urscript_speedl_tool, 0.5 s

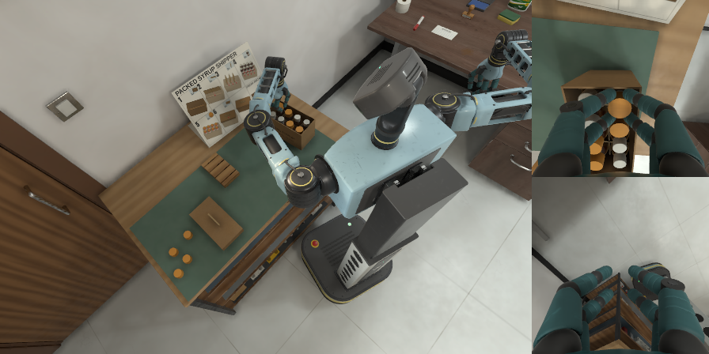R 740 980 868, 0 100 0, 16 0 -99, 20, tips 19 -18 131, 19 18 131, -19 18 131, -19 -18 131. L -59 1016 897, 0 100 0, 64 0 77, 8, tips 19 11 131, 19 -13 131, -19 -14 131, -19 13 131. Base. Camera 1148, -11 88 47, 99 12 0

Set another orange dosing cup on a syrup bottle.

speedl(in_tool([0.000, 0.000, 0.000, 0.00, 0.00, 0.00]), a=5) # right
rq_move(209) # right
set_thumb([0.000, 0.000, 0.000]) # right
set_index([0.000, 0.000, 0.000]) # right
set_middle([0.000, 0.000, 0.000]) # right
set_ring([0.000, 0.000, 0.000]) # right
speedl(in_tool([-0.014, -0.002, -0.007, 0.00, 0.00, 0.00]), a=5) # left
rq_move(190) # left
set_thumb([-0.001, 0.029, 0.005]) # left
set_index([0.000, -0.028, 0.005]) # left
set_middle([0.000, -0.026, 0.006]) # left
set_ring([0.000, 0.028, 0.005]) # left
set_base([0.000, 0.000, 0.000])
